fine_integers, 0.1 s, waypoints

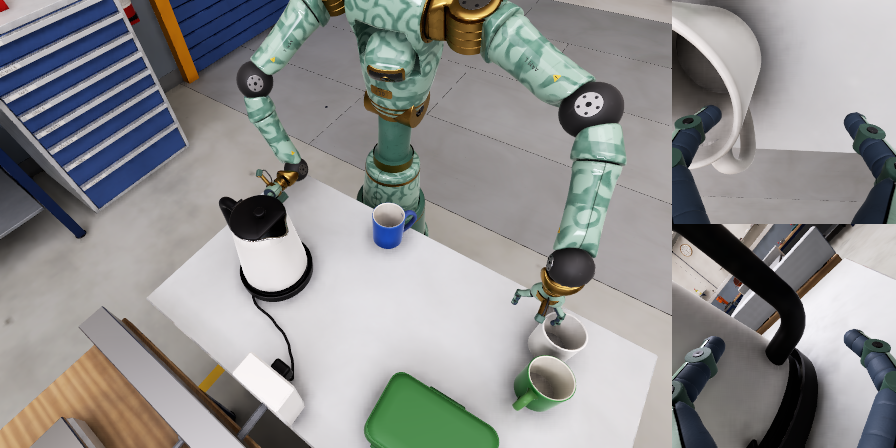R 424 -157 86, 100 1 0, 0 -74 -67, 64, tips 0 -38 96, 0 37 97. L 294 508 87, 0 0 -100, 0 -100 0, 66, tips 0 38 96, 0 -38 97. Camera 755 430 823, -45 -41 -79, -60 79 -7
42440,-15694,8572,-17963,6808,-17884,6363,0,-3758,9642,0,3694,9674,29389,50798,8653,31410,-9,50,6556,0,3817,9628,0,-3829,9656

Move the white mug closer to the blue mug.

42450,-15689,8569,-17954,6956,-17859,6368,0,-3750,9615,0,3746,9696,29328,50765,8674,31410,0,-16,6609,0,3832,9625,0,-3876,9701
